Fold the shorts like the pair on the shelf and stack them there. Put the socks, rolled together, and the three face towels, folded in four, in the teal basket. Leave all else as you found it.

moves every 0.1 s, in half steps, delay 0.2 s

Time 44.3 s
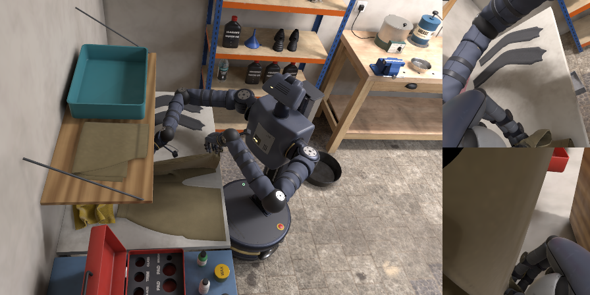C548 R437831504427568491486473405001t517541623i522557625m504557625r487552622l472553609e486808611 L532808520500600500549500413000t514463624i521449626m508449625r487452622l472451609e589781437

R503498463 L509498435500502498500
R503500463 L508504433500502500500
R503504461 L508508433500502500500e545514478
R503506461500500498500 L510514431502502500500e547514479
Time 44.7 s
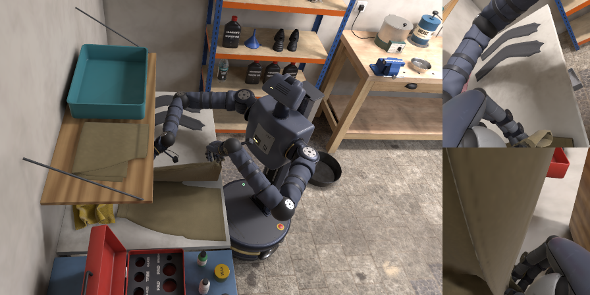C548 R438831496426567491486472405001t517541623i522557625m504557625r487551622l472553609e485808603 L534807505500600500548501412000t514463624i521449626m508449625r487451622l472451609e598785432

R503506463 L510516431502502502500
R503506463501500496500 L510522433502502502500
R501508463501500496500 L508524433502500502500
R502510465499500496500 L509526435504500501500
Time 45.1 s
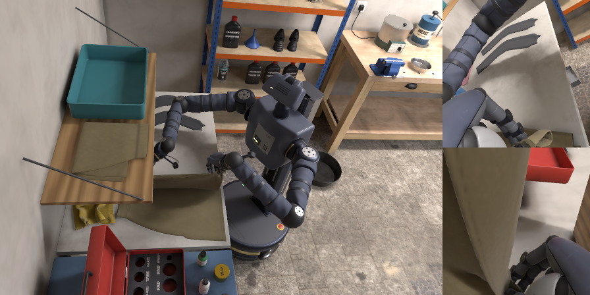C548 R439832488428569492485473405001t517541623i522557625m504557625r487551622l472553609e485808595 L536811491499600502546503411000t514463624i521449626m508449625r487451622l472451609e608790428

R504510465499500496500 L509528437505502503500
R502508467501500494500 L507530440505502503500
R503510469501500494500 L508530442502502502500
R503512469501500494500 L508532444502502502500
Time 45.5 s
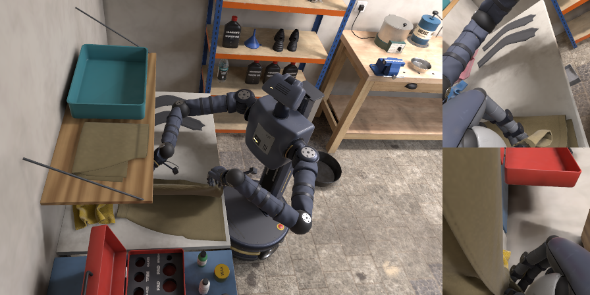C548 R440834480431572492484474405001t517541623i522557625m504557625r487551622l472553609e486809587 L537817477497600506545507411000t514463624i521449626m508449625r487451622l472451609e617796426

R501514469501500492500 L507536448504502501500
R501514471500500490500 L507542448504502501500e528514497
R501516473502500487500 L507548450504502501500
R501518473501498486500 L508550452504502501500
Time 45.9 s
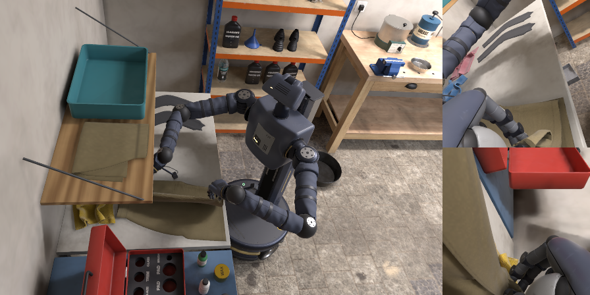C548 R440837474435576493482475405001t517541623i522557625m504557625r487551622l472553609e487809580 L539825466496599509543510410000t514463624i521449626m508449625r487451622l472451609e623800425

R500518476501500486500 L506550454502502502500
R499516482500500490500 L504538465502502502500
R500508488501500494500 L502524479
L503510493500500502500
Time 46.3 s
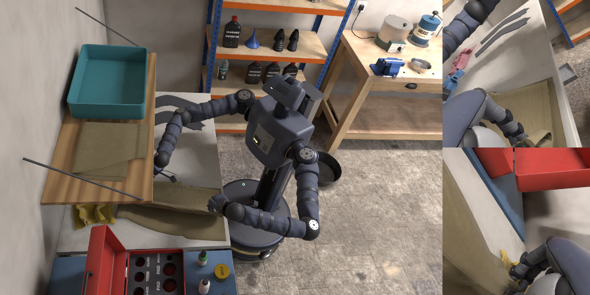C548 R441841468443582493480478404001t517541623i522557625m504557625r487551622l472553609e488809573 L540835457495599512542513410000t514463624i521449626m508449625r487451622l472451609e626805425

R500500500 L502502500
hold
hold
hold
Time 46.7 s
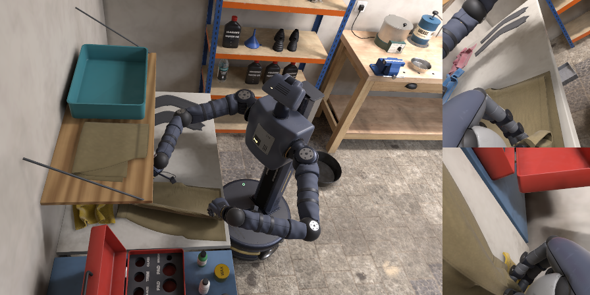C548 R441842468444583494480479404001t517541623i522557625m504557625r487551622l472553609e489809572 L540837456494599512542514410000t514463624i521449626m508449625r487451622l472451609e627805425

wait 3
R500502498502500498500 L502504498502502500500
R499504496503498495500 L503508495506504499500
R501506492508496490500 L504518491510506500500
R500512490512496488500 L506526489513508502500
R502514487514498487500e512482463 L508530486514510501500
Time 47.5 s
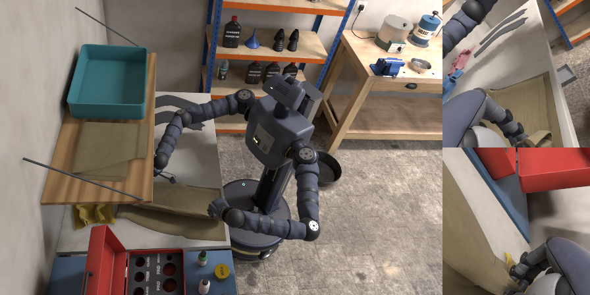C548 R441843467446584495480481404001t517541623i522557625m504556625r487551622l472553609e489808570 L540838455495599515540516410000t514463624i521449626m508449625r487451622l472451609e627807425

R500514488514498487500e513480461 L508530486516510501500
R500512488514496485500 L506530487516510501500
R500514490514496485500 L506528487514510499500
R501508492510498490500 L504520491510508500500
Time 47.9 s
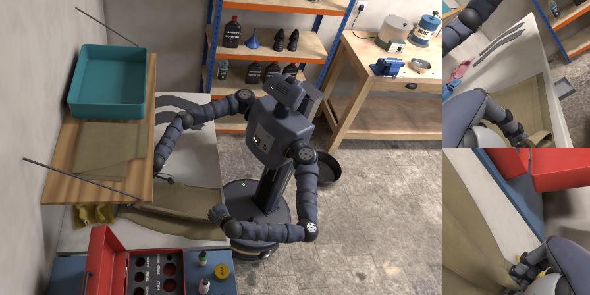C548 R441846465455589503481493402001t517541623i522557625m504556625r487551622l472553609e492804562 L542844453495596527533527410000t514463624i521449626m508449625r487452622l472451609e625811427

R503504493507498493500 L505512495506506501500
R502502498 L504506497504502499500
hold
hold
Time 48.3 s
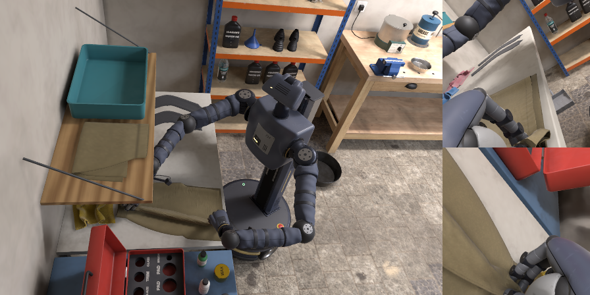C548 R442848464462592508483502401001t517541623i522557625m504556625r487551622l472553609e495803556 L543848451496594534528534410000t514463624i521449626m508449625r487452622l472451609e624814427

Lt506461479i498523489
R500500498t500510496i498495498m500500499r500506500l499506501 Lt504473488i499512494m496505496r500494501l499494501
R499500496t499492500i499508500m500510501r500514501l498514501 L501500496t502498498i500493499m496489500r500486501l498486501
R501500494t498480501i499516500m500515501r500519500l500519500 L501500494t501517501i500481501m498482500r499478500l500474500
R501500494t498477501i500517500m500517500r500519500l500514500 L501500492t502522501i500478500m499480500r501482499l501480499
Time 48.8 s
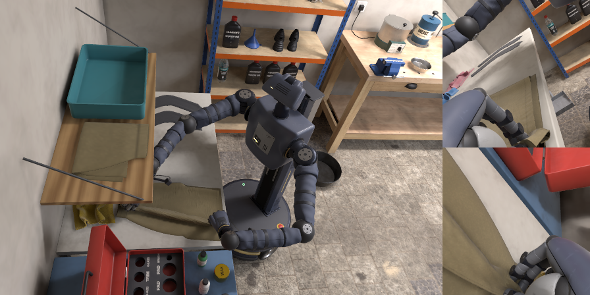C548 R442848463462592508483502402002t517541623i521557625m504557624r487553622l472556610e495803555 L543848451496594534528534410000t514462624i521448626m506447625r487449622l472448610e624814427

R501500494t499482501m500510500r500512499l501509499 L501498492t501522501i500481500m499484500r501491499
R501500494t500493500i500504500l501506499 L501498494t500508500i500492499m499493500r501493499l501495499
R503498493t500499500 L499498494i500499500r500495500
R503498493 L501498494i500501500
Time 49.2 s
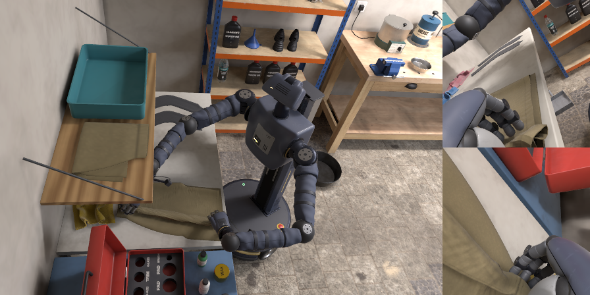C548 R442848462462592508483502402041t515519624i521574625m504574625r487574622l472573610e496803554 L543848449496594534528534410041t516482624i521425626m504426625r488430622l472425609e624813427

R501500494l500501500 L501498494t500499500
R501500494 L501500494
R501500492 L501500494
R501500494 L501500494
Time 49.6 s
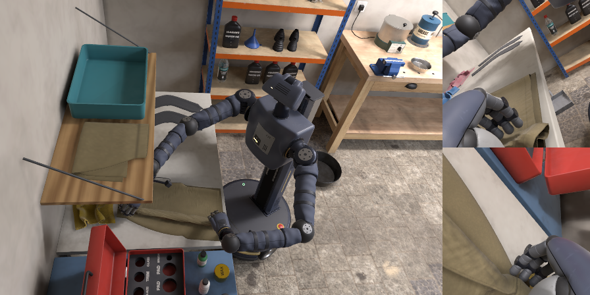C548 R442848461462592508483501402040t515519624i521574625m504575625r487575622l472576609e498803552 L543848448496594534528534410041t515481624i521426625m504425625r488425622l472423609e623813427

R501500494 L501500494
R499498496 L501500496
R500498498 L500498498
hold
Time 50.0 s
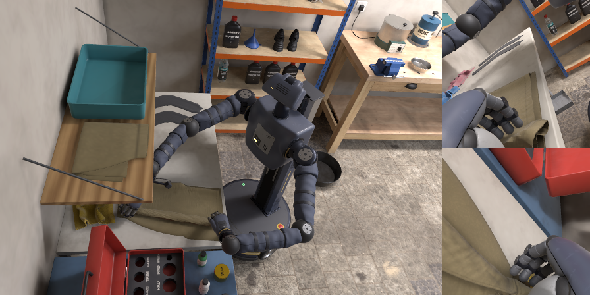C548 R442848459462592508483502401040t515519624i521574625m504575625r487575622l472577609e499802550 L543848447496594534528534410041t515481624i521425625m504425625r488425622l472423609e623813427

R502500500 L500500500
hold
R500500500
hold
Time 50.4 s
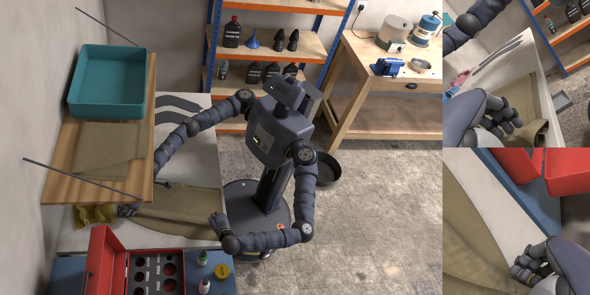C548 R443848459462592508483501401040t515519624i521574625m504575625r487575622l472577609e499802550 L543848446496594534528534410041t515481624i521425625m504425625r488425622l472423609e623813427

hold
R500500500498500500500 L500500502496500501500
R500500502496500501500 L499500506494502499500
R501500504494500501500 L496502513488502500500
R501502506490500502500 L495502515484502499500
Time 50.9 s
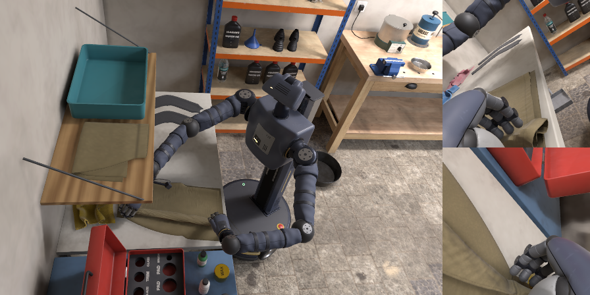C548 R443848459461592507483500401040t515519624i521574625m504575625r487575622l472577609e498803551 L543848447497595532528532409041t515481624i521425625m504425625r488425622l472423609e623813427

R503502504488500502500 L496502513482502499500
R503502504488500500500 L498502511482502499500
R505500503490500500500 L497502509482502499500
R505500503490500500500 L499502506484502499500e499482496
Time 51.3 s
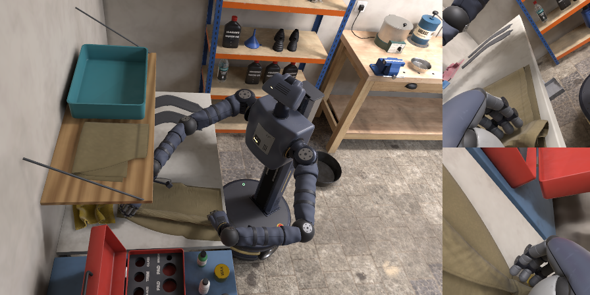C548 R443848459461592500483492402040t515519624i521574625m504575625r487575622l472577609e495805557 L542849449498598520527519406041t515481624i521425625m504426625r488425622l472423609e623811427

R502500502488500502500 L499500504484502499500
R502500502488500502500 L498500502484502499500
R504498499488500500500 L500500500484502499500
R505498495488500500500 L501498496486502499500
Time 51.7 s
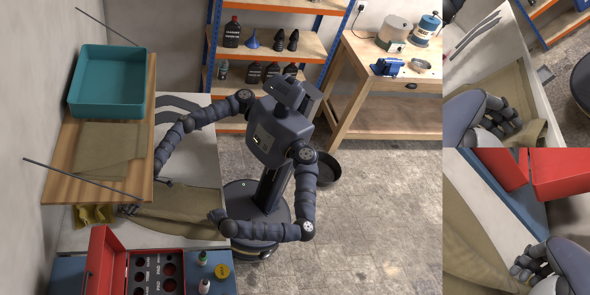C548 R443848460459591492483484403040t515519624i521574625m504575625r487575622l472577609e493808562 L542849449499600507525507404041t515481624i521425625m504426625r488425622l472423609e623808426

R502500489488500500500 L502498489486502499500
R503498483486500501500 L501498482486502499500
R504498477486500501500 L502498475486502499500
R503496473488500500500 L503498471487502498500
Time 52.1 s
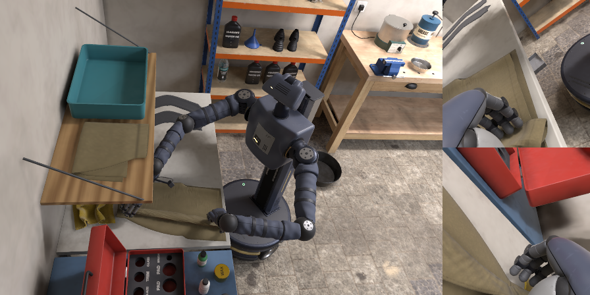C548 R444848457460590484483475405040t515519624i521574625m504575625r487575622l472577609e493810563 L542849447500600496524496403041t515481624i521425625m504425625r488425622l472423609e622806426

R503496473488500500500 L505496469487502498500
R503496473488500502500 L504496467487502498500
R504498475488500502500 L503498469487502498500
R502498477488500500500 L503498473489502498500
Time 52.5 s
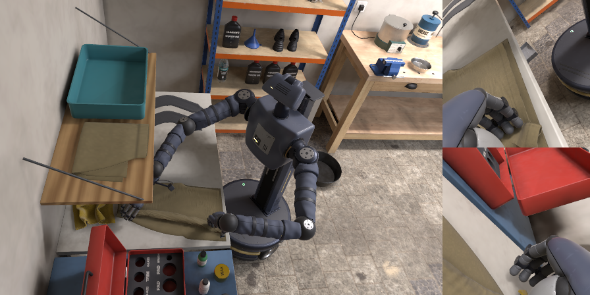C548 R445847450459588475483465408041t515519624i521574625m504575625r487575622l472577609e495812560 L543848439501599485522486404041t515481624i521425625m504425625r488425622l472423609e622804426

R503498481488500500500 L504498475489502498500
R503498481488500500500 L501498473489502498500
R503500483488502502500 L502498475489502498500
R503500483490502502500 L504498475492502499500i500501500
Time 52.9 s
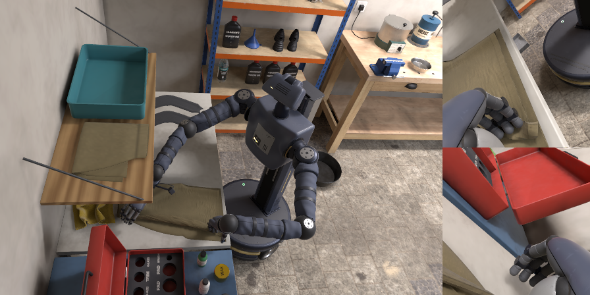C548 R445846446459585468483458411041t515519624i521574625m504575625r487575622l472577609e496814558 L543848434502598479521479405041t515481624i521425625m504425625r488425622l472423609e621803426

R503498483490500500500 L504498475492500499500
R503498483490500500500 L504498475492500499500
R501500484490500502500 L502500475492500499500
R501500486490500502500 L502498477494502499500
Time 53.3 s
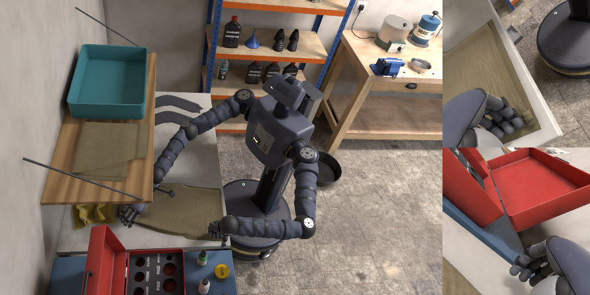C548 R446846442458582462483451414041t515519624i521574625m504575625r487575622l472577609e498816556 L544847428503596473520473406040t515481624i521426625m504426625r488425622l472423609e621802425

R502500489 L503498481496502499500
R501498494496502501500 L502500489498500498500
R499496496 L501500496
hold
